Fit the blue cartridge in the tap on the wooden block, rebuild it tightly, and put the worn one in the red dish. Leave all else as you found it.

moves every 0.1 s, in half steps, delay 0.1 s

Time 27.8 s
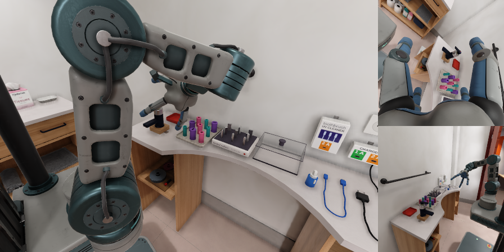C528 R476557396451557566575488565161t500407658i593500658m500593658r407500658e466503314

hold
B500500496
B501500487
B503500473
B505500460
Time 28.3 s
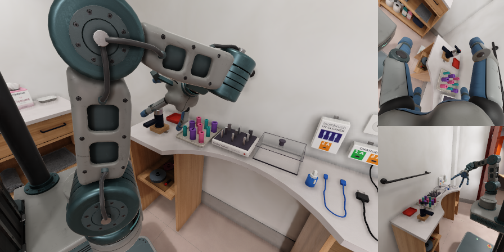C528 R477557394453557568576488563161t500407658i593500658m500593658r407500658e466503313

R502500499 B505500449
B506500441
B507500434
B508499429
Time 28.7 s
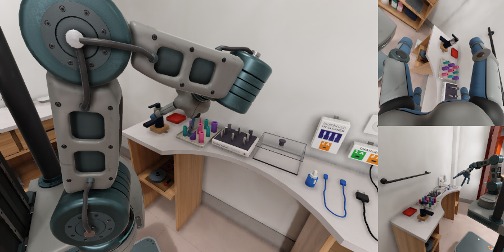C528 R489557385465557574586488550161t500407658i593500658m500593658r407500658e465503307

B508499425
B508499425
B508499427
R500500500 B507499431
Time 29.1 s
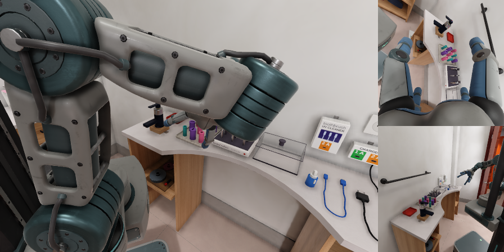C528 R501557371480557580594488532161t500407658i593500658m500593658r407500658e462503299

B506500438
B506500447
B505500457
B504500468
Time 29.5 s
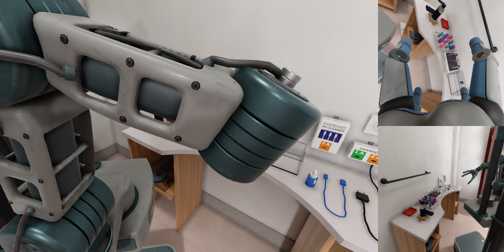C528 R511557354497557582599488512161t500407658i593500658m500593658r407500658e457503293

B502500481
R499500502
B501500505
R499500502 B504500515
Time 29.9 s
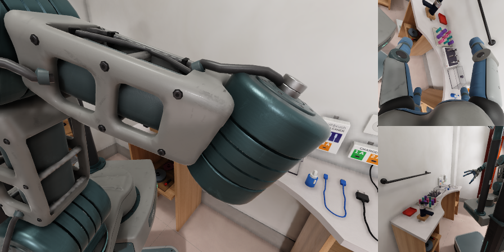C528 R512557350501557582599488507161t500407658i593500658m500593658r407500658e456503291

B506500525
R501500502 B508500533
B511500541
B513500549
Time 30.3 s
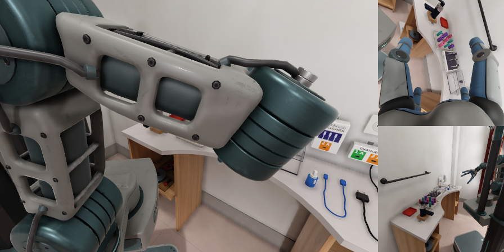C528 R514557358495557582598488515161t500407658i593500658m500593658r407500658e461503293

B515501556
R499500502 B517501562
B518501567
B519501572
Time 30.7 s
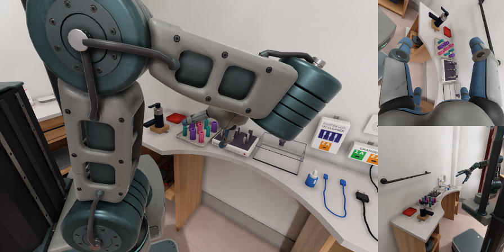C528 R515557374480557580594488532161t500407658i593500658m500593658r407500658e473503300

B520501576
B521502579
B521502581
B521502580
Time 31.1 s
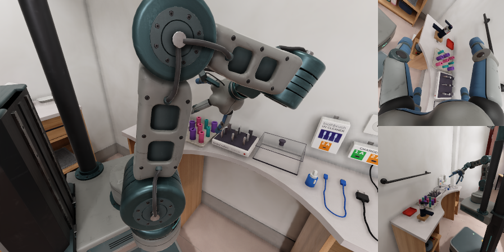C528 R512557396462557573584488553161t500407658i593500658m500593658r407500658e488503314

B521502579
B521502578
B521502575
B520502571
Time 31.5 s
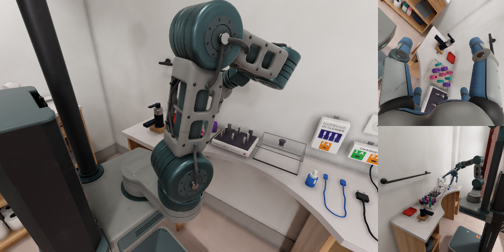C528 R503557417445557562568488572161t500407658i593500658m500593658r407500658e501503332

B518501566
B516501560
B515501554
B513501549
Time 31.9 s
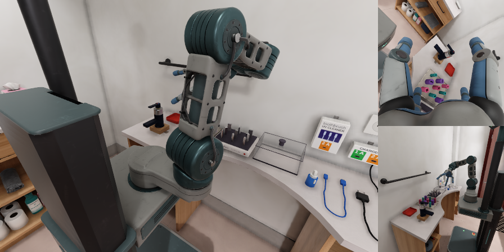C528 R494557430435557551555488583161t500407658i593500658m500593658r407500658e507503349

B511501541
B508501532
R501500498 B506501523
B504501514
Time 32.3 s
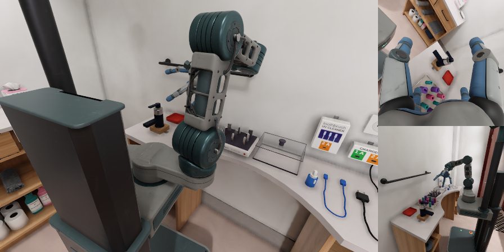C528 R486557440429557541543488590161t500407658i593500658m500593658r407500658e510503360

R502500499
hold
hold
hold
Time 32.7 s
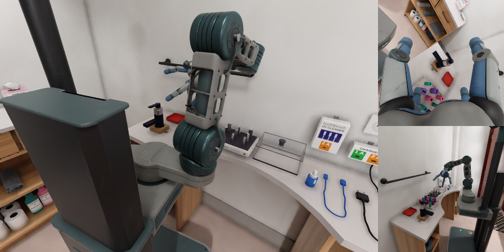C528 R485557440428557540541488590161t500407658i593500658m500593658r407500658e510503362

hold
R498510514500498494500t500512500i488500500m500488500r512500500 B500500500
R495520532500496487500
R490532555497492480500t500511500i489500500m500489500r511500500
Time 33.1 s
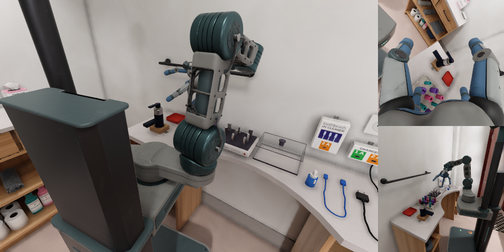C528 R485558442429559540540487591157t500413658i588500658m500588658r412500658e510503363

R485542571497490474500t500510499i490500499m500490499r510500499
R480546582498490470500t500511500i490500500m500490500r510500500
R473546584500490466500t500511500i489500500m500489500r511500500
R467544584500488465500t500512500i489500500m500489500r511500500
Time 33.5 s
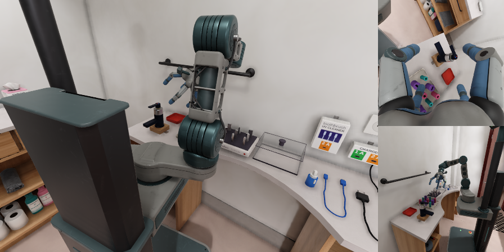C528 R481568457439572534530482594130t500427658i575500658m500575658r425500658e511503373

R459540582501486463500t500511500i489500500m500489500r511500500
R449534579501486461500t500511500i489500500m500489500r511500500
R440528576504486459500t500512500i489500500m500489500r511500500
R431522571506484460500t500512500i489500500m500489500r511500500
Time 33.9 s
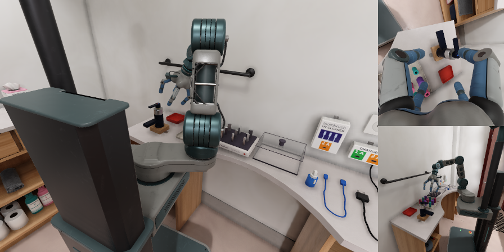C528 R474576472454584528516476596107t500439658i564500658m500564658r436500658e508504388

R423516563507484462500t500512500i489500500m500489500r511500500
R418508551506484464500t500505500i488500500m500488500r512500500
R418502538508486467500t500505500i490500500m500490500r510500500
R432498524507490475500t500504500i494500500m500494500r506500500
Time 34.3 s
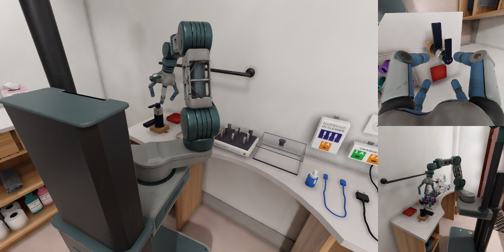C528 R457580487477594527494471595079t500452658i550500658m500550658r450500658e499505402

R453496511505494483500t500504499i496500499m500496499r504500499
R479496502t500510497i486500496m500486496r514500496
Rt500501500i499500500m500498500r502500500
hold
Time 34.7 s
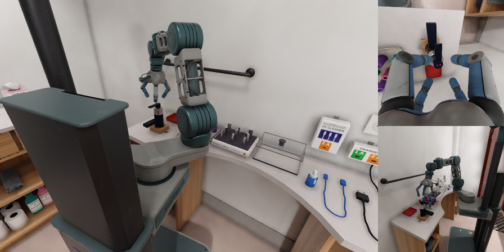C528 R448579489486595529487469594062t500459656i540500656m500541656r459500656e491506407

R500500500t500495501
R499502504499500498500t500504500i496500500m500497500r503500500
R502518513484498491500t500509498i487500497m500487497r513500497
R505536525469498486500t500504500i495500500m500495500r505500500e468532580
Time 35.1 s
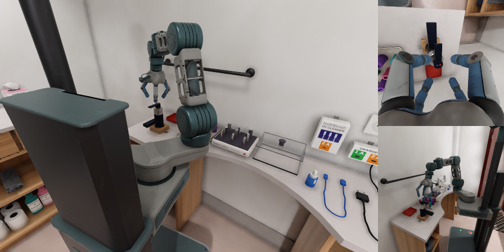C528 R448580489487595528487471595065t500458657i542500658m500542657r458500657e491506407

R505556533461500482500t500506498i489500497m500489497r511500497
R506564529461500482500t500516495i476500491m500476491r524500491
R501556517476500489500t500499501i502500501m500503501r497500501
R500540506491500495500
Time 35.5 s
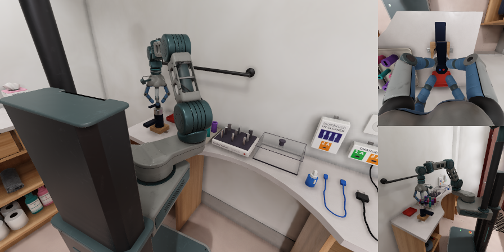C528 R450592494499600501484499599034t500471654i524500653m500524653r476500653e482514427

R503520497i517500506m500517506r483500506
Ri511500503m500509502r491500502
Ri504500501m500503501r497500501
Ri501500500
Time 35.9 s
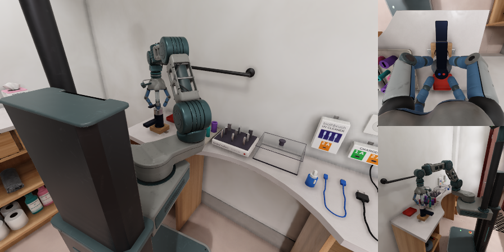C528 R450596495500600499484501599057t500462657i539500658m500538658r462500658e480516431

Ri499500500
hold
Rt500505500i494500500m500494500r506500500
hold
Rt500505500i494500500m500494500r506500500
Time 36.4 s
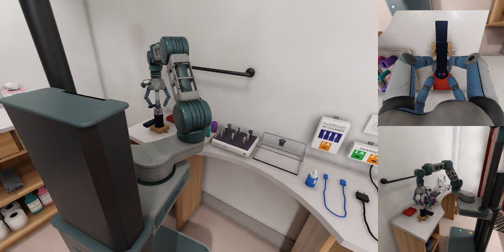C528 R450595495500600500484500599053t500464657i536500658m500536658r464500658e480516431

Rt500505500i494500500m500494500r506500500
Rt500505500i494500500m500494500r506500500
Rt500505500i494500500m500494500r506500500
Rt500505500i494500500m500494500r506500500
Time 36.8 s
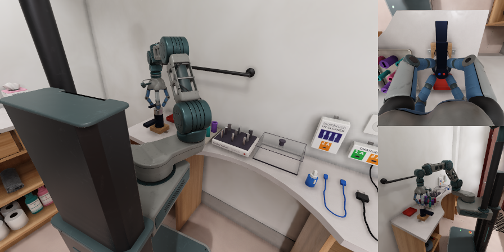C528 R450595495500600500484500599040t500470657i530500658m500529658r471500658e480516431

Rt500505500i494500500m500494500r506500500
Rt500505500i499500499m500494499r506500499
Rt500505500m500499500r506500500
Rt500506497i488500495m500489495r509500496
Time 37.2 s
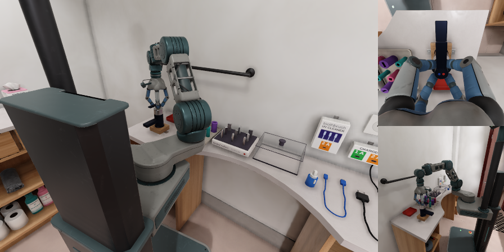C528 R450595495500600500484500599031t500475658i527500658m500525658r476500658e480516431

Rt500517491i469500484m500472484r526500485
Rt500522487i460500476m500462476r535500477
Rt500523486i461500475m500462475r536500475
R499490498t500525485i458500471m500459471r539500472
R499478498t500528482i455500466m500456466r542500467
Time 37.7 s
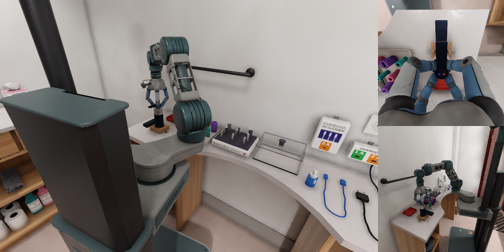C528 R450596495500600500484500599025t500478656i524500657m500522657r479500657e480516431

R499464498t500529481i453500464m500454464r544500465
R501462498
R505466491502502501500t500528482i454500465
R514466473506506502500
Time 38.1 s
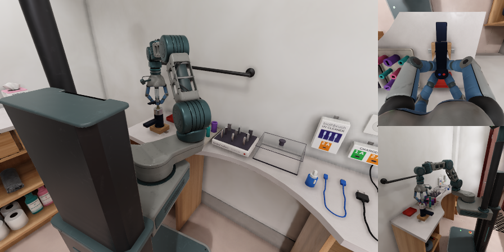C528 R450590494500600500484500599025t500479656i524500657m500522657r480500657e481515430

R527480445515508505500
R535506425527512508500
R540534416530516511500
R538554422528516512500
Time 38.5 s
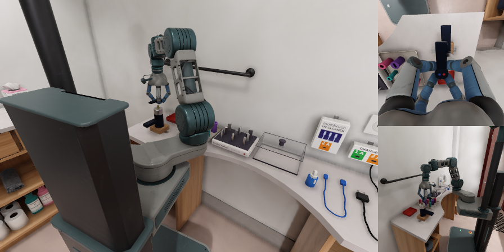C528 R455587485497599512490488599025t500479656i524500657m500522657r480500657e488508414

R533570433521516508500
R525582443508518500500
R519588456495520488500
R514594469488522478500e454524541
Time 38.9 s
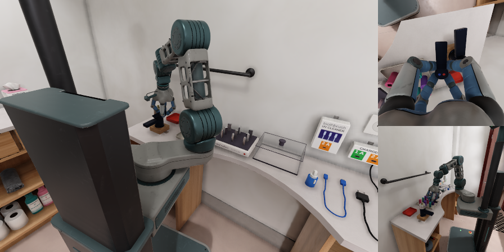C528 R461598472494596527502473596025t500479656i524500657m500522657r480500657e495505396

R509596478486522471500
R505596483488518469500
R500586492493514475500
R499570496496508486500
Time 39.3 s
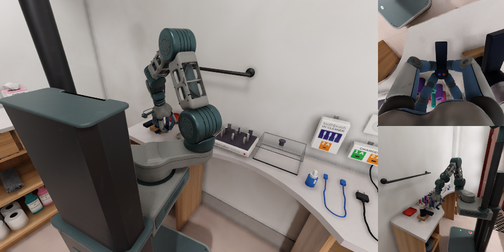C528 R465619465514597519513479597025t500479656i524500657m500522657r480500657e483511408

R501548496
R502532499
R500518500500500500500
Ri454501465m501454464r544501465
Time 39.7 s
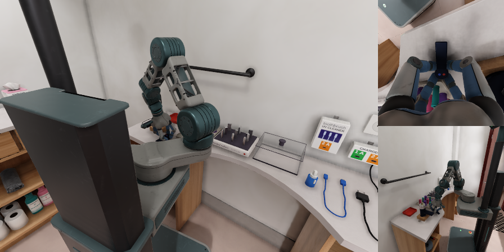C528 R465633464523596516516480597025t500479656i524500657m500522657r480500657e476517415

Ri454501466m501454464r544501465
Ri454501466m501454464r544501465
Ri454501466m501454464r544501465
Rt500515492i474501486m501474485r525501485
Rt500501500i500500499m500500499r501500500
Rt500498500i502500500m500502500r498500500
Rt500496500i504500500m500504500r496500500
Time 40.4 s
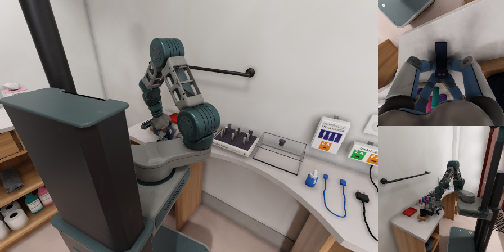C528 R465634464524596516517480597026t500478656i524500657m500523657r479500657e476517415

Rt500489500i511500500m500511500r487500499
Rt500476500i524500501m500523500r474500499
Rt500473501i528500501m500519500r478500500
Rt500474500i527500500r487500500
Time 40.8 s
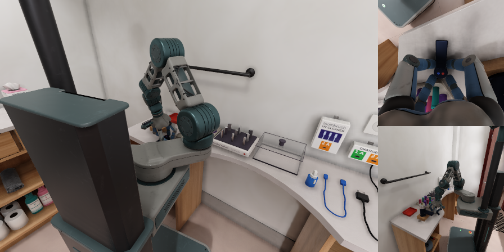C528 R465634464524596516517480597046t500469655i530500656m500533657r467500657e476517415

Rt500479501i523500500m500504500
Rt500484501i518500500
R497500495t500498501i500500501m500495499r505500499
R492484491t500514499i478500497m500479494r520500495
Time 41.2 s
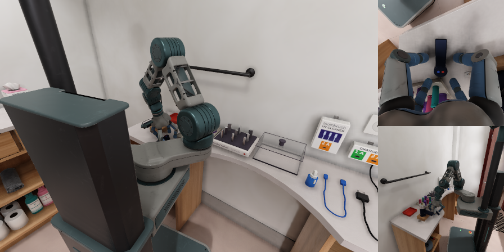C528 R465633464523596516517480597077t500450655i551500655m500545657r454500657e476516415

R488460492502502501500t500529494i457500488m500462485r537500486
R484436491503506503500t500536488i449500477m500455475r545500476
R483422495508514515500t500493503i511500504m500517504r484500504
R480412504514524531500
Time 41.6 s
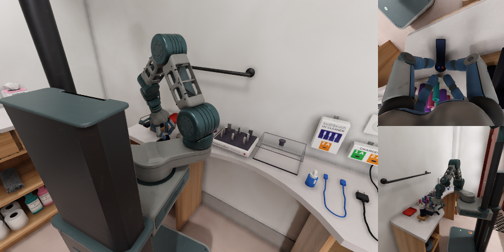C528 R463625463522596516519480596022t500473651i518500647m500513646r485500647e478513410

R481406515517534543500
R481406530515540546500m500517505
R477412548511544541500
R477420562500548529500
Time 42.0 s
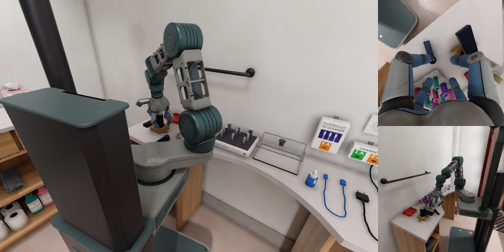C528 R458606466500597524546479586070t500455657i543500657m500543657r456500657e491506398

R478434575487550517500m500501500
R478448587474550505500
R479470592468544497500e451542623
R481498586468536495500
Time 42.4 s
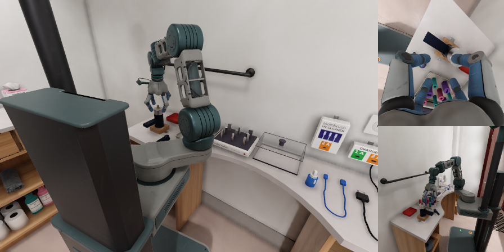C528 R453590481495598518576493564072t500454657i545500658m500545657r455500657e490508408

R489526566476528495500
R495550538487518496500
R498558514496508499500
R499554502500502500500
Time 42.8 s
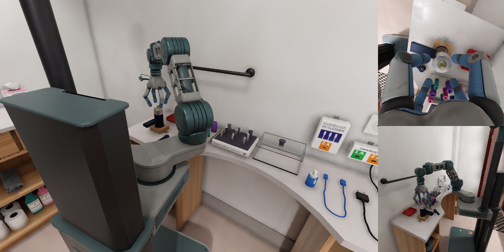C528 R450594494500600500588500547072t500454657i545500658m500545657r455500657e481517430

R500542500
R498532499
R500518500
hold
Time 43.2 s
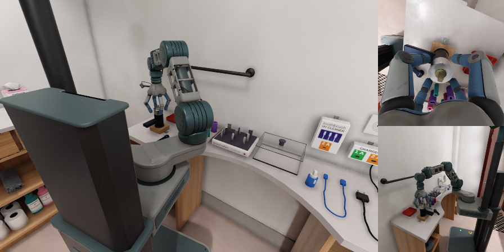C528 R450604495500600500589500546072t500454657i545500658m500545657r455500657e480519432

hold
R500500500
hold
Rt500505500i495500500m500495500r504500500
hold
Rt500505500i495500500r504500500
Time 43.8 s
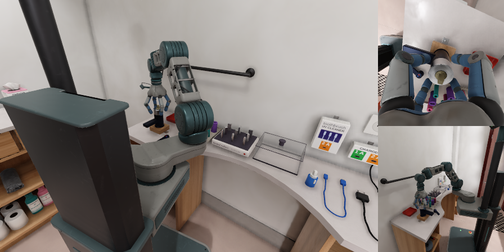C528 R450605495500600500589500546072t500454657i545500658m500545657r455500657e480520432

Rt500505500i495500500m500495500r504500500
Rt500505500i495500500m500495500r504500500
Rt500505500i495500500r504500500
Rt500505500i495500500m500495500r504500500
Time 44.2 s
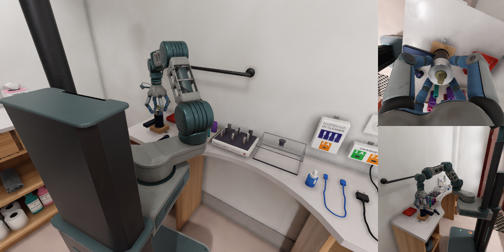C528 R450605495500600500589500546058t500462657i538500657m500539657r460500657e480520432

Rt500499500i498500500m500495500r504500500
Rt500499500i500500499r504500500
Rm500501500r504500501
Rt500508498i489500497m500491497r508500498
Rt500521492i469500487m500471487r527500488
Rt500532484i454500474m500455473r543500474
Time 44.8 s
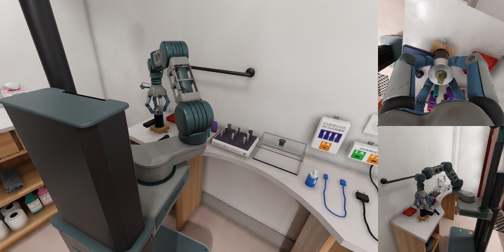C528 R450605495500600500589500546053t500463658i537500657m500535658r465500658e480520432

Rt500534482i451500469m500452468r547500469
R500490500t500533483
R500474500500500500500m500453469
R500458500
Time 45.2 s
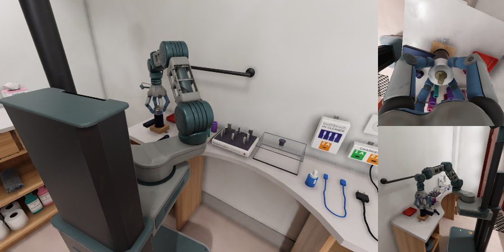C528 R450605495500600500589500546048t500466656i534500657m500533657r467500657e480520432

R501456498
R498450501502502501500
R494438505504506501500
R485442516509510505500
